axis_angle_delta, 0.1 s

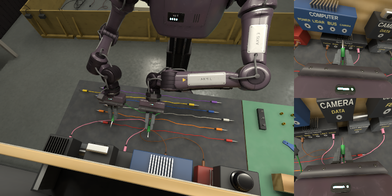R 485 -271 1042, 59 -2 -81, -3 -100 0, 13. L 505 -95 1039, 82 -3 -57, 0 -100 5, 13. Base. Camera 702 -16 1731, -43 -15 -89, -18 98 -7

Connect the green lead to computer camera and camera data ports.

right position: 3.8 0.4 0.0; rotation: 0.03 0.47 0.88 1.7; gripper: 0.0
left position: 3.3 -0.1 -0.1; rotation: 0.99 -0.14 0.00 1.8; gripper: 0.0
base: 0.0 0.0 0.0
